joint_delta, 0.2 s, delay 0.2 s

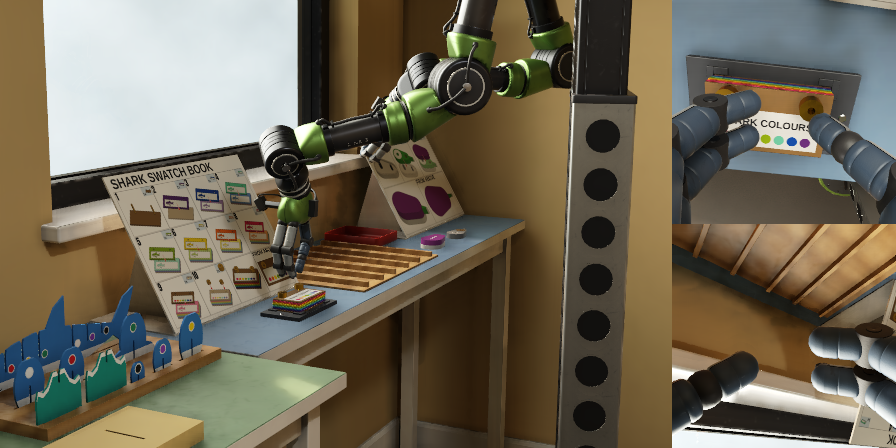R joints -37 -28 122 -51 -79 -62, 382 -132 1002, 50 15 -85, -39 92 -7, 27, tips 0 -22 129, 12 21 130, -12 22 130. L joints 18 4 72 33 -96 54, 445 276 839, 6 1 -100, -26 -97 -3, 29, tips 0 24 146, 12 -22 147, -12 -22 147. Torso joints 811. Base. Camera -15 2164 1270, 19 -97 -18, -98 -20 0

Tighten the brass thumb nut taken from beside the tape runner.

R500500500500500500501t500499500i500500500m500500500 L502429573584714791499t500500500i500500500m500500500
